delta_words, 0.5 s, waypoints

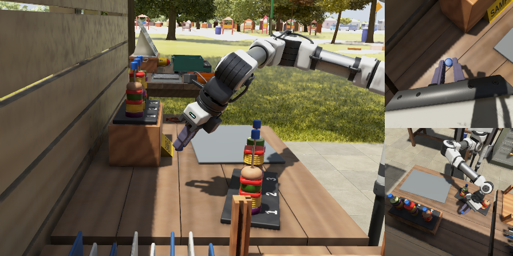R -17 289 932, -49 82 29, 50 0 86, 19. Base. Camera 403, 1 26 97, 100 -3 0

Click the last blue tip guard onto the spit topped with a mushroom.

R right 122 up 60 near 89 ccw 28 tipright 1 close 19 B500500500
